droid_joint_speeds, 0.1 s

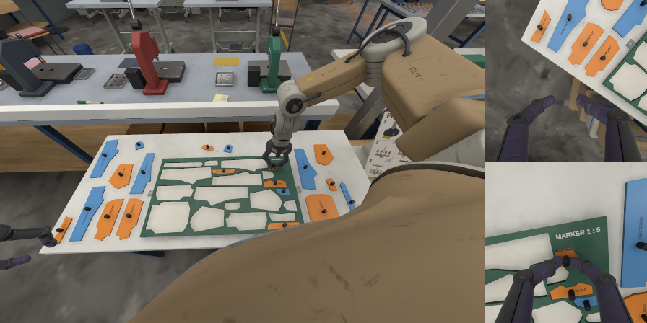R joints 93 42 -125 107 -58 -8 -80, 343 -321 37, 1 -2 -100, -62 -78 1, 7, tips 0 -12 146, 0 12 146. L joints 123 55 -127 120 -72 10 -108, 330 364 184, 0 0 -100, 19 -98 0, 33, tips 0 25 146, 0 -25 147. Torso joints 565. Base. Head -28 56. Camera 81 -33 602, 49 -26 -83, -47 -88 0

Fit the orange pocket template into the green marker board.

[0.00, 0.02, -0.01, -0.01, 0.01, 0.00, -0.03, 1.00, 0.000, 0.000, 0.000, 0.000, 0.000, 0.000, 0.00, 0.00, 0.00, 0.00, 0.00, 0.00, 0.00, 0.74, 0.000, 0.000, 0.000, 0.000, 0.000, 0.000, 0.000, 0.000, 0.000, 0.00, 0.00, 0.00]
